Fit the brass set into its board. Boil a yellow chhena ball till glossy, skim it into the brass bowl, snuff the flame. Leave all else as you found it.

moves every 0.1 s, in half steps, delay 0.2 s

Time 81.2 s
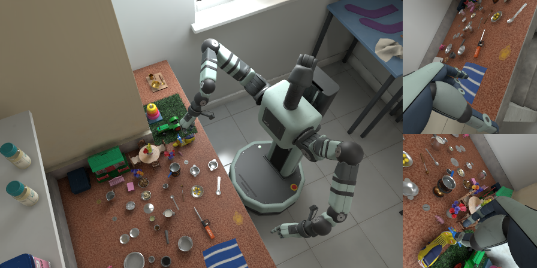C560 R481845449500600500422500437006t513526605i513553606m506537562r492534555e507783534 L587842324500600500600500498061t512510603i513411604m505463562r492466555e627756377

B486520529
B494509513
hold
hold
hold
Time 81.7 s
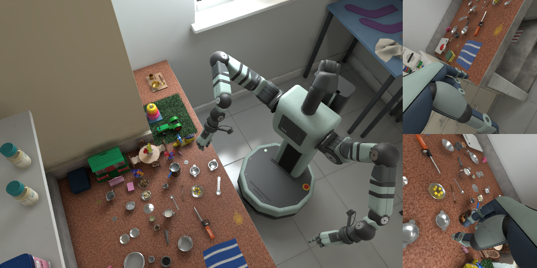C560 R498844429500600500430500428006t513526605i513553606m506537562r492534555e515783513 L618841318499600500599501510061t512510603i513411604m505463562r492466555e656756374

hold
hold
hold
hold
R497514486500504500500
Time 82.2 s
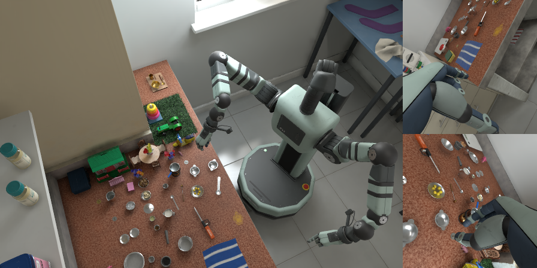C560 R498844430500600500430500428006t513526605i513553606m506537562r492534555e515783513 L617841318500600500600500510061t512510603i513411604m505463562r492466555e656756374

R494528466500510500500
R491542446500514500500
R488550435500518500500
R487556431499520501500
R487556431499520501500
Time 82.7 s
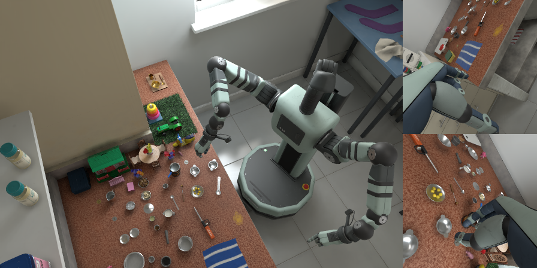C560 R496852421500600500425500434006t513526605i513553606m506537562r492534555e513782503 L617841318500600500600500510061t512510603i513411604m505463562r492466555e656756374

R488556432499518501500
R488554432500518500500
R488554432500520500500
R490554434499518501500
R491554449499514501500e508548429
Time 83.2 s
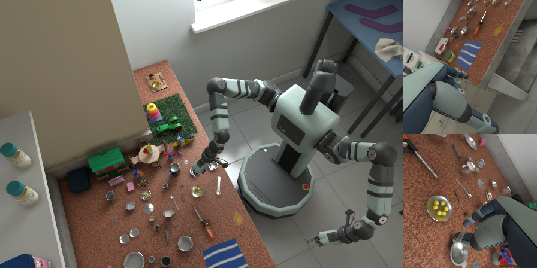C560 R492867401501600500414501449006t513526605i513553606m506537562r492534555e512785475 L617841318500600500600500510061t512510603i513411604m505463562r492466555e656756374

R493548468499510501500
R497528486
hold
R500498503
R500498503
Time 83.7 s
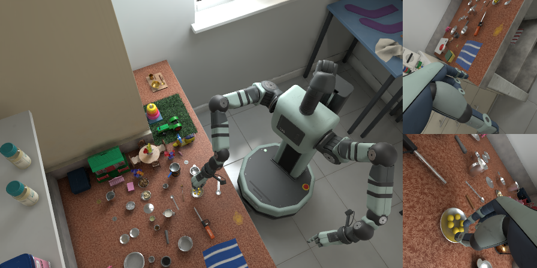C560 R490879391500600500409500457006t513526605i513553606m506537562r492534555e515795459 L617842318500600500600500510061t512510603i513411604m505463562r492466555e656756375

R500498503500502500500
R500500500500510500500
R500500497500518500500
R500502497500526500500
R500502497500532500500
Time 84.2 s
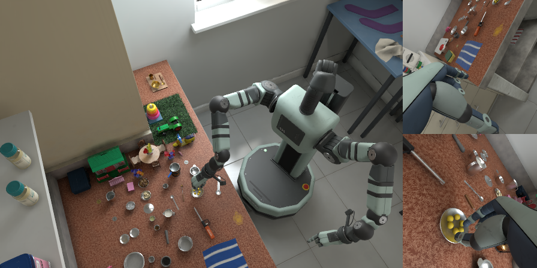C560 R490879390500600500407500462006t513526605i513553606m506537562r492534555e515795458 L617841318500600500600500510061t512510603i513411604m505463562r492466555e656756375

R500502497500534500500
R500502497501534501500
R501502496501534501500
R501502496500536500500e537514452
R499502496499534501500
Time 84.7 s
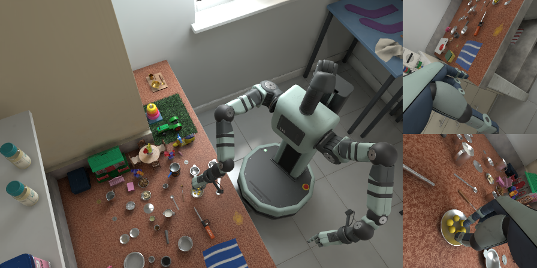C560 R490880389500600500400500491006t513526605i513553606m506537562r492534555e521799448 L617842318500600500600500510061t512510603i513411604m505463562r492466555e656756375

R500504497499530501500e537514460
R500512500500518500500
R500514500500508500500t500503500i501497500e518510482
R497514503t500503499e513506487
R494506503e508500494
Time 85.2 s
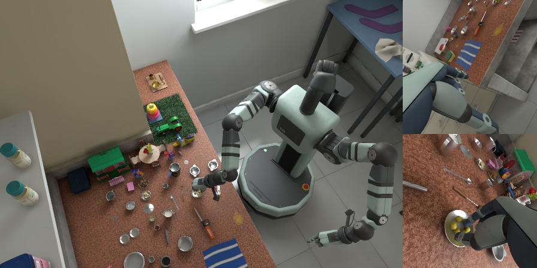C560 R490882387500600500401500516006t513526605i513553606m506537562r492534555e529802438 L617842318500600500600500510061t512510603i513411604m505463562r492466555e656756375

R494504503t500501500i500499500e506500497
R496504504
hold
R499500504
hold
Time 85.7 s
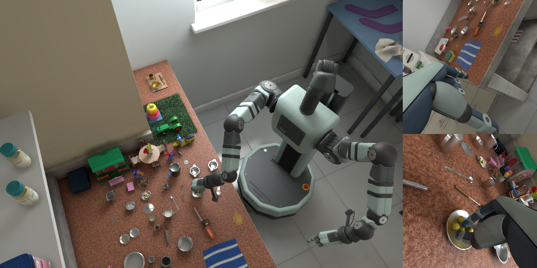C560 R489884387500600500401500516002t513528605i513550606m506537562r492534555e531802436 L617841318500600500600500510061t512510603i513411604m505463562r492466555e656756375

hold
Rt500501500
hold
hold
Rt499501499
hold
R501500504
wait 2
R497470506
R493440510499500501500i499499499e509452511
R483428523496498501500e499438527
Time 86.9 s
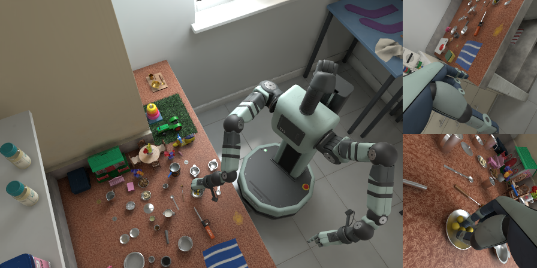C560 R489884388501600500401500516001t512529604i513550606m506537562r492534555e531802436 L617842318500600500600500510061t512510603i513411604m505463562r492466555e656756375

R472432537493498501500t501500500
R455448554487496501500
R442464567484496501500
R435474574483496500500i500499500
R437478575483494500500m500500499r500500499
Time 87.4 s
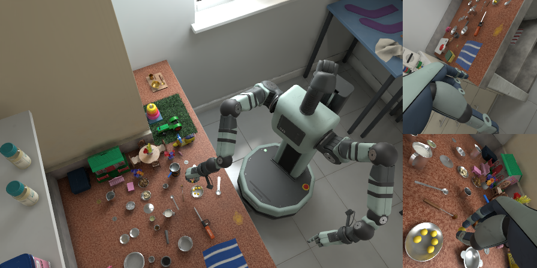C560 R481867396499600493401500514002t513529604i513550605m506537562r492534555e527787447 L617842318500600500600500510061t512510603i513411604m505463562r492466555e656756375

R437482575484494501500
R440484572483496503500
R449486562486496503500
R462488547490496501500
R478494526494498500500
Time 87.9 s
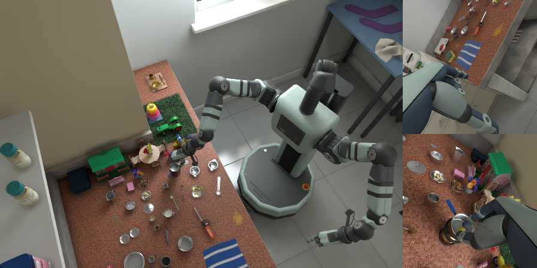C560 R463862415498597477400500510002t513529604i513549605m506537561r492534554e515782474 L617841318500600500600500510061t512510603i513411604m505463562r492466555e656756374

hold
hold
R503498500
hold
hold
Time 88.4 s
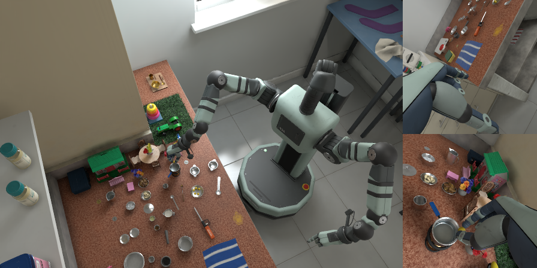C560 R459861419498597474400500508002t513529604i513549605m506537561r492534554e513782483 L617842318500600500600500510061t512510603i513411604m505463562r492466555e656756374

hold
R501498501
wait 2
R503504486
R503512472
R503518472
R501518479
